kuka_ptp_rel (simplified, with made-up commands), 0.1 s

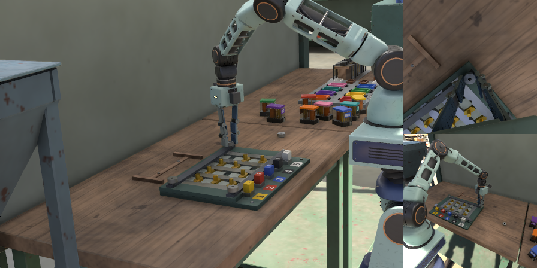R joints -19 55 -44 89 44 55 -15, 576 -89 940, 0 0 -100, -41 -91 0, 27. Torso joints 441. Base. Camera -335 1634 1539, 49 -83 -28, -87 -49 -6

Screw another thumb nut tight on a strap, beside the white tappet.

PTP_REL {A1 -0.15, A2 0.09, A3 -0.25, A4 0.02, A5 0.27, A6 0.12, A7 1.35}
GRIP(0.0)
